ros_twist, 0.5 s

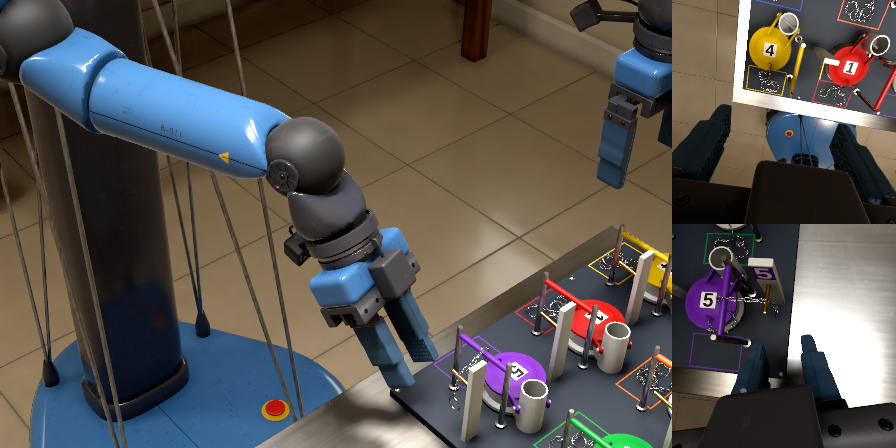R 565 -47 63, 54 13 -83, 23 -97 0, 32. L 583 264 174, 0 0 -100, 0 -100 0, 94. Base. Camera 1048 -561 784, -59 52 -62, 65 76 0

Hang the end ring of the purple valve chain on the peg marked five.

right_twist: {linear: {x: 0.009, y: 0.007, z: -0.014}, angular: {x: 0.00, y: -0.01, z: 0.01}}
right_gripper: {position: 0.032}
left_twist: {linear: {x: 0.000, y: 0.000, z: 0.000}, angular: {x: 0.00, y: 0.00, z: 0.00}}
left_gripper: {position: 0.094}
cmd_vel: {linear: {x: 0.000, y: 0.000}, angular: {z: 0.000}}
